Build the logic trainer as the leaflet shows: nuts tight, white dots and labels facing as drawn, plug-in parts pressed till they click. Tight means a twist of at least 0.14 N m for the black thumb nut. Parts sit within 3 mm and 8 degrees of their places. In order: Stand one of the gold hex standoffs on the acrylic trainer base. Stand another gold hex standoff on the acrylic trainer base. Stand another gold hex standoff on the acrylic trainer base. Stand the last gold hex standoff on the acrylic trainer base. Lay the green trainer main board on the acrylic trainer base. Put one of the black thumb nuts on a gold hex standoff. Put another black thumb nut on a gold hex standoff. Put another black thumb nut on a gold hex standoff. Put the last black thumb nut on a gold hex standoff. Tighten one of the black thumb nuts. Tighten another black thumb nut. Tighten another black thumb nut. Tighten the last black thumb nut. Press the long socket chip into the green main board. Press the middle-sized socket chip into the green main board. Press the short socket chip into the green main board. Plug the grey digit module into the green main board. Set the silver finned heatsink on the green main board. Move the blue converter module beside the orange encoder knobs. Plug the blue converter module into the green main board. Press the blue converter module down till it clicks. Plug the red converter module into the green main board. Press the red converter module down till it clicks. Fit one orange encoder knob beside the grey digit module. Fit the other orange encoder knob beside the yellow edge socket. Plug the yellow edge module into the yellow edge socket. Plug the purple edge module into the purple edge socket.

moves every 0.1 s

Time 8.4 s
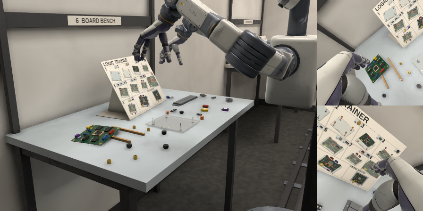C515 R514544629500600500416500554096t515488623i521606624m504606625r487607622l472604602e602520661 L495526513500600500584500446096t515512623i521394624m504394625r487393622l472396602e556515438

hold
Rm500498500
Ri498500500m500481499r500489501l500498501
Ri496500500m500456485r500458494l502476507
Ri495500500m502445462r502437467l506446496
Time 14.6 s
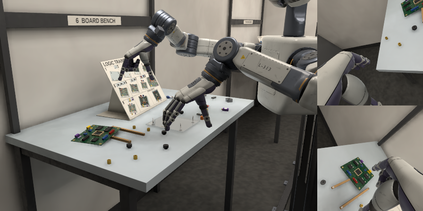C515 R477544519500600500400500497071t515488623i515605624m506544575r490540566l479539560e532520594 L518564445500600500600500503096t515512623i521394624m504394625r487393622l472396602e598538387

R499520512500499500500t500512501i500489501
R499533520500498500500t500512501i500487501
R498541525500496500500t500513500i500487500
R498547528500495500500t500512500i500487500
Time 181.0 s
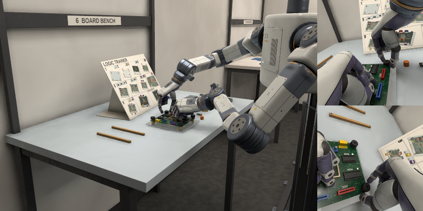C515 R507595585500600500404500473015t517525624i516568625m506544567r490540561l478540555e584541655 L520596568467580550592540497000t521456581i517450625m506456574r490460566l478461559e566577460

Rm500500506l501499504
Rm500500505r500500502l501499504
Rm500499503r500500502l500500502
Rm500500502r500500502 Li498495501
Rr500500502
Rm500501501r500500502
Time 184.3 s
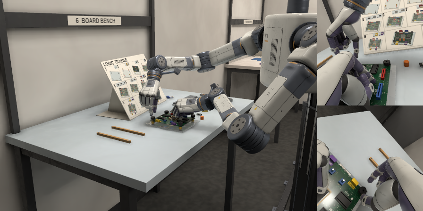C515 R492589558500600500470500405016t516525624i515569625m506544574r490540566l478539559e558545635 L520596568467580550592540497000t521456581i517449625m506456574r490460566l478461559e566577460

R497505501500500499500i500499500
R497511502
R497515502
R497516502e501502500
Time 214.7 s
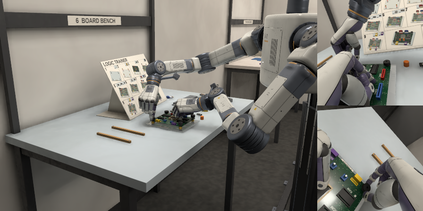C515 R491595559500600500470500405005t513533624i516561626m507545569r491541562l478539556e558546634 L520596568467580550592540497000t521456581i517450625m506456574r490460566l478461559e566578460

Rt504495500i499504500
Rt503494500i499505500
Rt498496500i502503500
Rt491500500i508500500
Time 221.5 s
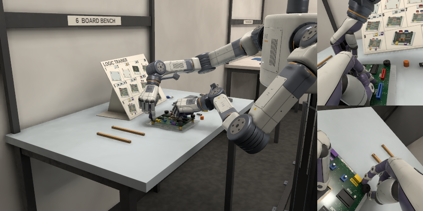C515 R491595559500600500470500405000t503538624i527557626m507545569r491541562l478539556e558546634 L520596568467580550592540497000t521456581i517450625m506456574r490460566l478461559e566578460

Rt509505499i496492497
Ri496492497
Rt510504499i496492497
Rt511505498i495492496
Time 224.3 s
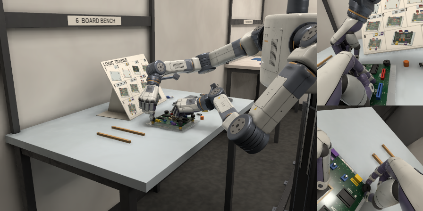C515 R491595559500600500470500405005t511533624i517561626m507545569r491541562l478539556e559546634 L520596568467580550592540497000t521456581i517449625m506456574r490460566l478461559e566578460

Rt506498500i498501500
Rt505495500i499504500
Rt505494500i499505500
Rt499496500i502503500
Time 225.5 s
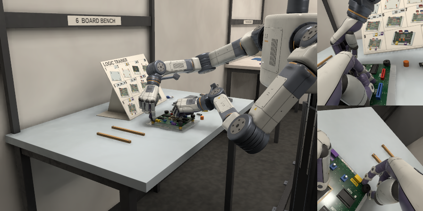C515 R491595559500600500470500405000t504539624i527557626m507545569r491541562l478539556e558546634 L521596568467580550592540497000t521456581i517449625m506456574r490460566l478461559e566578460

Ri495492497
Rt510504499
Rt511505498i495492496
Rt512505498i495492496
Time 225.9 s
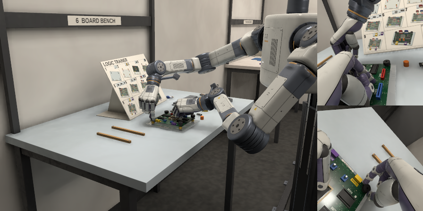C515 R491595559500600500470500405000t505537623i523559626m507545569r491541562l478539556e558546634 L520596568467580550592540497000t521456581i517449625m506456574r490460566l478461559e566578460

Rt513506498i495491496
Rt513507498i496491497
Ri497490497
Rt512509498
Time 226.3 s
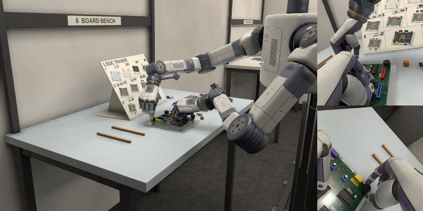C515 R491595559500600500470500404003t508534623i517561626m507545569r491541562l478539556e558547634 L520596568467580550592540497000t521456581i517449625m506456574r490460566l478461559e566578460

Rt509504499i499493498
Rt508497500i499501499
Rt508493501i499505500
Ri499505500
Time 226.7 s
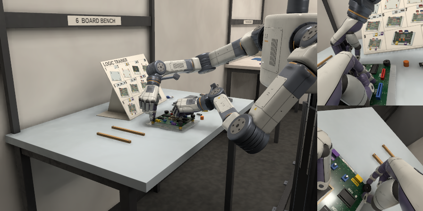C515 R492595559500600500470500404010t516529624i516564626m507545569r491541562l478539556e559547634 L521596568467580550592540497000t521456581i517449625m506456574r490460566l478461559e566578460

R498502501t502496500
Rt499498500
Ri501500500
Rt500501500i500500499 Li499496500
Rt500501500i500501500m500499503r500500502l500500501
Rt499501500i499501500m500499504r499500502l500500502
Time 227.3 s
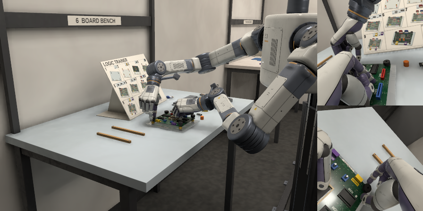C515 R492595559500600500470500405013t516527624i516566626m507544571r491541563l478539557e559547634 L521596568467580550592540497000t521456581i517449625m506456574r490460566l478461559e566578460

Rt499500500m499499504r499500502
R498502501t500499500i500501500r500500502l501500502
Rt500499500i500501500r500500502
Rt500504500i500494500m500500501
Ri500494500
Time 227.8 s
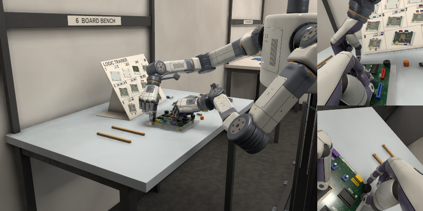C515 R492595559500600500470500405010t515528624i515565626m506544574r490541566l479539559e559547634 L520596568467580550592540497000t521456581i517449625m506456574r490460566l478461559e566578460

Rt500504500i500494500
Rt500504500i500496500
Rt500499500i500497499
Rt501511497i502486495m500500498r500500499l500500499
Rt502522492i504475490m500500497r500500497l500500497
Rt503531487i506468485m500500497
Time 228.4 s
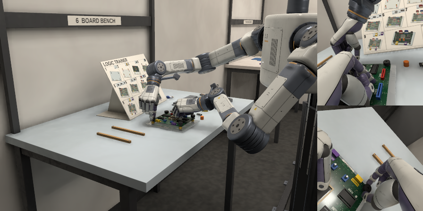C515 R492595559500600500470500405005t515532624i515560625m506544573r490541564l479539558e559547634 L520596568467580550592540497000t521456581i517449625m506456574r490460566l478461559e566578460

R498502502t504530487m500500497r500500497
Rt504530487i506469485m500500497r500500497l501501498
Rm500500497l501501498
Rm500500497r500500497l501501498
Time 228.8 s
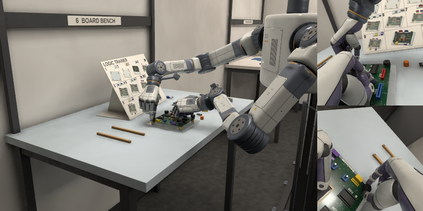C515 R492595559500600500470500405004t515533624i516560626m506544569r490541561l479540555e559547634 L520596568467580550592540497000t521456581i517449625m506456574r490460566l478461559e566578460

Rm500500497l500500498
Rm500500497r500501497l500500498
hold
Rm500500497r500501498l500501498
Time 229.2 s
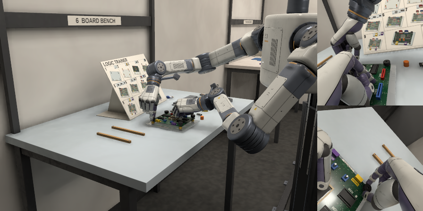C515 R492595559500600500470500405004t515533624i516560626m506544566r490541558l479541553e559547634 L520596568467580550592540497000t521456581i517449625m506456574r490460566l478461559e566578460

hold
hold
Rt505529487m500501499r499501499
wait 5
R499502501500505500500
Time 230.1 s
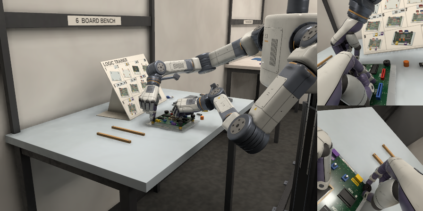C515 R492595559500600500470500405005t515533624i516560626m506545563r490542556l478541551e559547634 L520596568467580550592540497000t521456581i517449625m506456574r490460566l478461559e566578460

R499502501500511500500
R499502501500515499500
R499502501500516499500
R499502500500517500500
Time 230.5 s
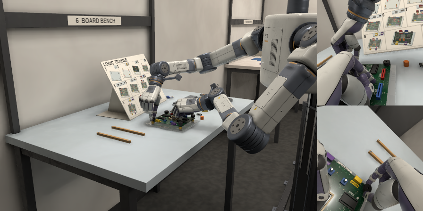C515 R492595559501600500454500411005t512533623i516560626m506545563r490542556l478541551e561547636 L520596568467580550592540497000t521456581i517449625m506456574r490460566l478461559e566578460

R499502500500516500500
R498502501500515500500t510529487r500501500
R498502501500513500500
R498502501500512500500
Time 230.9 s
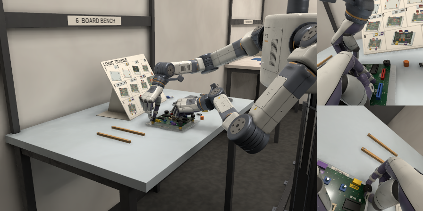C515 R492595558500600500436500423005t511533623i517560626m506545563r490543556l478541551e563547637 L520596568467580550592540497000t521456581i517449625m506456574r490460566l478461559e566578460

R499502501500510499500t512530487
R500502500500509499500
R499502500500509499500
R499502500500509499500
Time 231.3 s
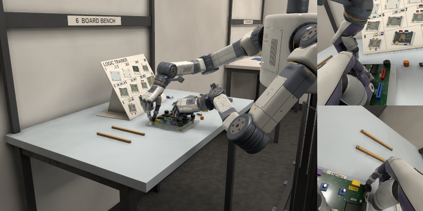C515 R492595559500600500426500432004t511533623i517560626m506545563r490543556l478541551e563548638 L520596568467580550592540497000t521456581i517450625m506456574r490460566l478461559e566578460

R499502500500509500500t513530487
R499502500500507500500
R499502500500505499500
R499502500500504499500
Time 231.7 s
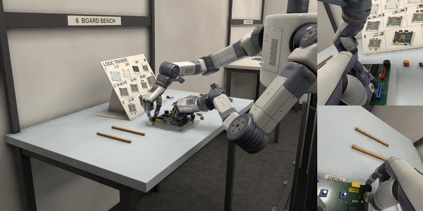C515 R492595558500600499420500440005t511533623i517560626m506545563r490543556l478541551e564549637 L520596568467580550592540497000t521456581i517449625m506456574r490460566l478461559e566578460

R499502500500503500500t514530486i505470485
R499502501500503500500 Li498495501
R498502501500504499500
R498502500500506499500
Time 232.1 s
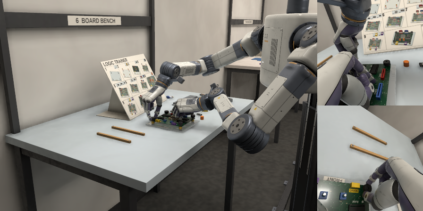C515 R492595559500600499417500444005t514532624i516560626m506545563r490543556l478541551e564550637 L520596568467580550592540497000t521456581i517449625m506456574r490460566l478461559e566578460

R499502500500508500500
R499502500500509500500
R499502500500509499500e498500498
R499502500500507499500
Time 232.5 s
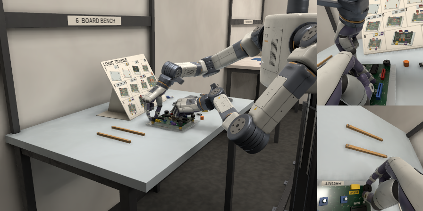C515 R492595559500600499411500454005t514532624i516560625m506545563r490543556l478541551e564551636 L521596568467580550592540497000t521456581i517449625m506456574r490460566l478461559e566578460

hold
R499502500500503500500
R498502500500504500500
R498502500500504499500
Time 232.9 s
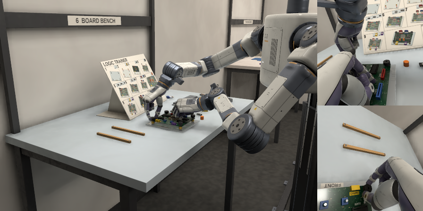C515 R492595558499600499409499459005t514532624i516560625m506545563r490543556l478541551e564551636 L521596568467580550592540497000t521456581i517449625m506456574r490460566l478461559e566578460

R498502500500503499500
R499502500500503499500
R499502500500503500500
R499502500500503500500
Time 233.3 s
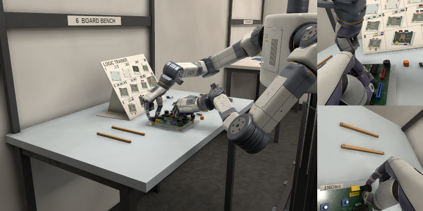C515 R492595558500600499407500462005t514532624i516560625m506545563r490543556l478541551e563552635 L521596568467580550592540497000t521456581i517449625m506456574r490460566l478461559e566578460

R499502500500504499500
R498502500500504499500
R498502500500503499500t512531486i506471486
R499502500500503500500
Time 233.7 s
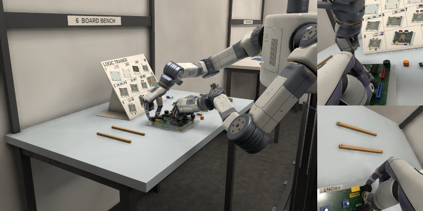C515 R492595558500600499406500467005t514532624i516560625m506545563r490543556l478541551e563552635 L521596568467580550592540497000t521456581i517449625m506456574r490460566l478461559e566578460

R499502500500503500500
R499502500500504499500
R498502500500504499500 Li499496500
hold
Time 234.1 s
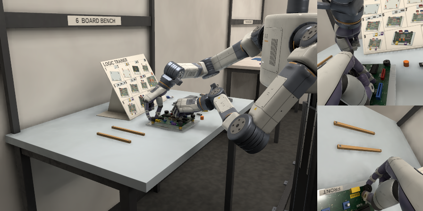C515 R492595558500600499404500471005t515532624i516560625m506545563r490543556l478541551e563553634 L521596568467580550592540497000t521456581i517449625m506456574r490460566l478461559e566578460

R499502501500503500500
R499502500500504500500
R499502500500504499500
R498502500500503499500
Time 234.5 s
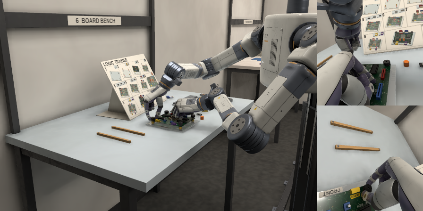C515 R492595558500600499403500475005t516532624i516560625m506545563r490543556l478541551e563553633 L520596568467580550592540497000t521456581i517450625m506456574r490460566l478461559e566577460

R498502500500503499500
R499502500500504500500
R499502500500504500500
R499502500500506500500
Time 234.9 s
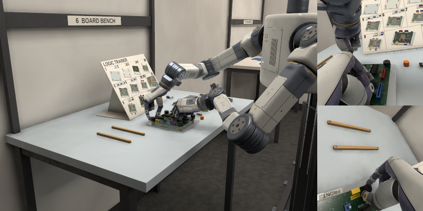C515 R492595558500600500402500479005t516532624i516560625m506545563r490543556l478541551e563554633 L520596568467580550592540497000t521456581i517450625m506456574r490460566l478461559e566577460

R498502500500508499500
R498502500500509499500
R498502501500509499500
R498502501500500500500
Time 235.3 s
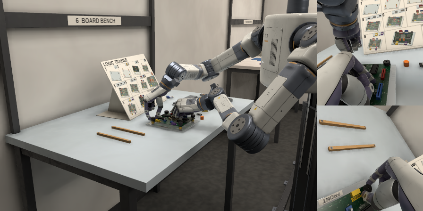C515 R492595558500600499400500490005t516532624i516560625m506545563r490543556l478541551e562556631 L520596568467580550592540497000t521456581i517449625m506456574r490460566l478461559e566577460

hold
hold
hold
hold
R498502500500501499500
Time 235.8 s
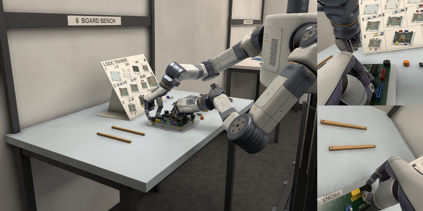C515 R492595559500600500401500487005t517532624i516560625m506545563r490543556l478541551e563555631 L520596568467580550592540497000t521456581i517449625m506456574r490460566l478461559e566577460

R498502500500504499500
R499502499500507499500
R499502499500507499500 Li498495501
hold
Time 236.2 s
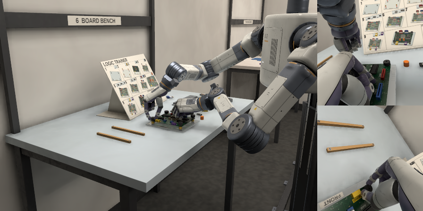C515 R492595558500600500400500494004t519534623i516560625m506545563r490543556l478541551e562556630 L520596568467580550592540497000t521456581i517449625m506456574r490460566l478461559e566577460

Rt506529487
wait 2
Rt503515495i503484494
Rt501500500i500499500
Rt501498500i500502500
Rt500496500i499504500
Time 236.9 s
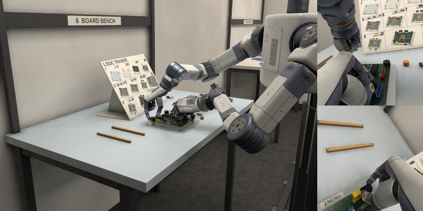C515 R492595558501600500400501494007t518532624i516563626m506545563r490543556l478541551e562556629 L521596568467580550592540497000t521456581i517449625m506456574r490460566l478461559e566578460

Rt500493500i500506499m500500502r500499502l500499501
Rt498492500i499506499m500498506r500500504l500499504 Li499496500
Rt498493501i500504500m500499504r500498506l500499503
Rt498499500i500501500m500498505r500499503l501499505
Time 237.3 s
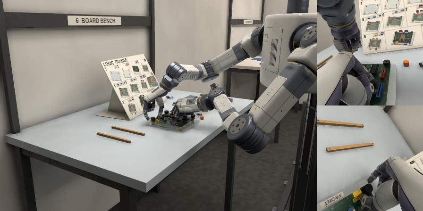C515 R492595558501600500400501494018t516524624i515569625m506544568r490541561l478540555e562556629 L521596568467580550592540497000t521456581i517449625m506456574r490460566l478461559e566578460

Rt499501500m500498504r500500502l501499504
Rt499502500i500499500r500500502l501499504
Rm500500502l500500502
Rm500501502r500500502
Rr500500502l500500501
R498499501m500501502
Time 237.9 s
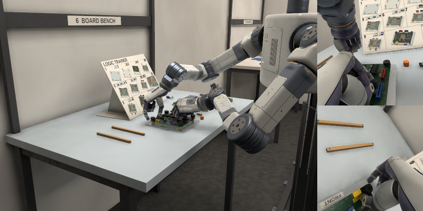C515 R492595558501600500400501494015t515525624i515568625m507543573r490541564l478539559e562556629 L520596568467580550592540497000t521456581i517449625m506456574r490460566l478461559e566578460

R498487501r500499501
R497474501r500499501
R497467502
R498470501
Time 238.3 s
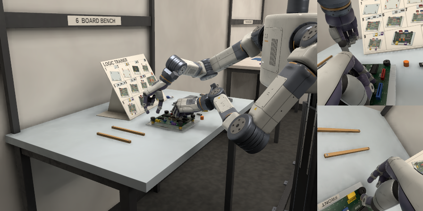C515 R492586558500600500400500494015t515525624i515568625m507543574r490540566l478539560e560553630 L520596568467580550592540497000t521456581i517449625m506456574r490460566l478461559e566577460

R498483501
R498495500
hold
hold
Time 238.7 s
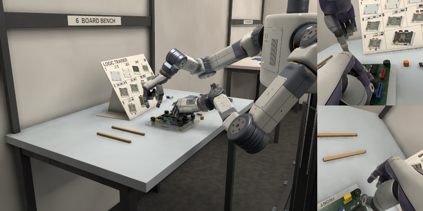C515 R492581558501600500400501494015t515525624i515568625m507543574r490540566l479539560e558552630 L520596568467580550592540497000t521456581i517449625m506456574r490460566l478461559e566578460

hold
Rt504502501i500504501m500500502
Rt528515497i500521500m499500514r500499505l500500501
Rt547534485i503549491m497528545r498509535l499501516
Rt545551468i508562477m495581544r494551554l493522540
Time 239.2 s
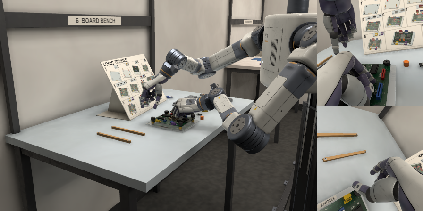C515 R492581558501600500400501495017t554547617i516604622m504555609r490541590l478538570e558552630 L520596568467580550592540497000t521456581i517449625m506456574r490460566l478461559e566578460

Rt520558457i509547476m499601514r493595530l483565535
Rt496547462i508523483m501576486r494588499l481580507
Rt486527479i504509492r499549482
Rt490509495i501500501m501507495l497523485
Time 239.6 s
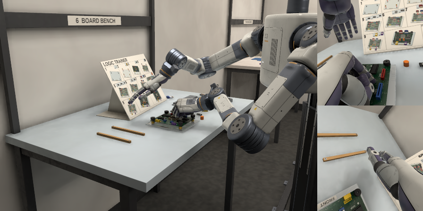C515 R492581558501600500400501494027t560602575i526640600m504648608r483637605l459619589e558552630 L520596568467580550592540497000t521456581i517449625m506456574r490460566l478461559e566578460

Rt497494506i494478518m500480512r501494504l500504496
Rt494479513i491445528m499432515r502454516l503480513
Rt484465512i492422520m501404482r505414496l511438512
Rt471456501i498433506m502424454r506417459l516423483
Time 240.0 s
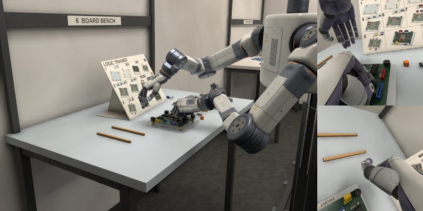C515 R492581558501600500400501494000t546576589i516574629m504560610r486567613l467576604e558552630 L520596568467580550592540497000t521456581i517449625m506456574r490460566l478461559e566578460

Rt474464495i501461497m503466455r506453452l514444461
Rt482478493i501484496r502488470l509480465 Li499496500
Rt490489498i500495499m500499493
Rt496497498r500500494l501499494
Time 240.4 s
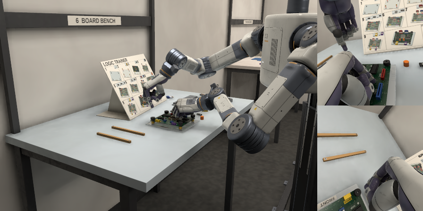C515 R492581558501600500400501494000t523546583i517550625m506543575r490540571l478538563e558552630 L520596568467580550592540497000t521456581i517449625m506456574r490460566l478461559e566578460

Rt498498499i500498500l500501496 L497511499
Rt499499498r500500496l500501497 L497502499
L496489500
L496474500e489491504
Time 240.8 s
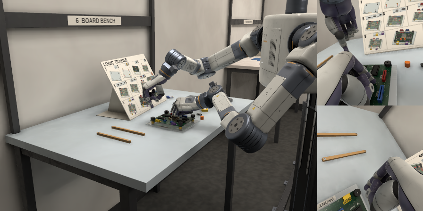C515 R491582558501600500400501495000t522544581i517547624m506543575r490540566l478539560e558552630 L519594568469582549593538497000t521456581i517450625m506456574r490460566l478461559e565577460

Rt499500499 L499466501i499499500e487489504
L500472501i500501500e489490504
L500483501i500501500e494494503
L500492501e497498502
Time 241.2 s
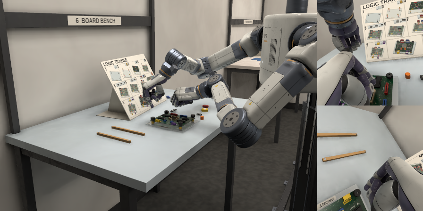C515 R491581558501600500400501494000t521544580i517547624m506543575r490540566l478539560e558552630 L519584568469582549593538496000t521456581i517451625m506456574r490460566l478461559e561573462

Li500501500
hold
hold
Li500499500
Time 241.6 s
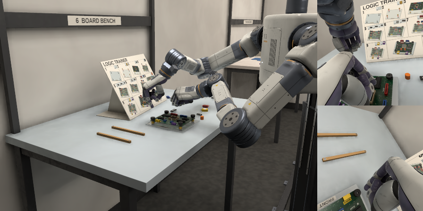C515 R491582558501600500400501494000t521544580i517547624m506543575r490540566l478539560e558552630 L520584568469582549593538496000t521456581i517453624m506456574r490460566l478461559e560573462

Lt500500508i499491503
Lt498508529i497472505
Lt496533542i498456502
Lt495551533i499459499l501500500
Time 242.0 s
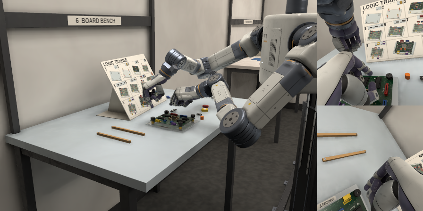C515 R491582558501600500400501494000t521544580i517547624m506543575r490540566l478539560e558552630 L519584568469582549593538496022t518474618i515417629m506456574r490460566l478461559e560573462

Lt496545514i500469495
Lt498527500
Lt499511498
hold
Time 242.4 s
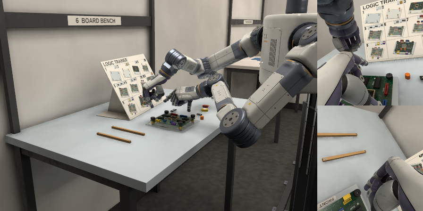C515 R491582558501600500400501494000t521544580i517547624m506543575r490540566l478539560e558552630 L519584568469582549593538496071t515511623i515395624m506456574r490460566l478461559e560574462

R499499501 L501501499t500493501i500506502
R495494504499498501500 L508501498499501499500t500484501i500512501
R489489507499496501500 L515501497497503498500t500485501i500512501
R484490510497491502500e502488511 L516500498494508497500t500489500i500510500
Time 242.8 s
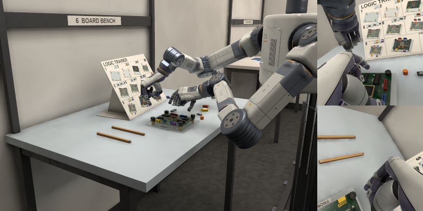C515 R488579560500600499400500490000t521544580i517547624m506543575r490540566l478539560e558551631 L524584567472584547593536493050t515496625i515408625m506456574r490460566l478461559e561574461

R481495513496486503500 L511501499491512495500t500488500i500511500
R486499516495482504500 L508500499489514494500t500487500i500512500
R495500515494481504500 L508500499488515494500t500488500i500510500
R509500510493481504500 L508500500487516495500t500490500i500512500e481478497
